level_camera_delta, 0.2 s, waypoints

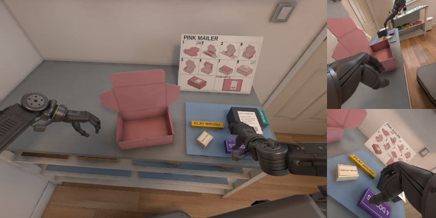R 271 522 288, 0 97 25, 2 -25 97, 69, tips 13 -2 104, 17 80 105, 3 80 105, -11 80 102, -24 81 89. L -282 515 304, 25 94 -24, -90 13 -41, 25, tips 12 -21 105, 17 -58 105, 3 -59 105, -10 -59 102, -24 -61 91. Base. Head -11 50. Camera 622, 0 77 64, 100 0 0

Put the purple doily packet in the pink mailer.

R510501497499508502501t500500500i500500500m500500500r500500500l500500500 L494500499496499498501t500499500i500501500m500500500r500500500l500501500 B500499500 E503500
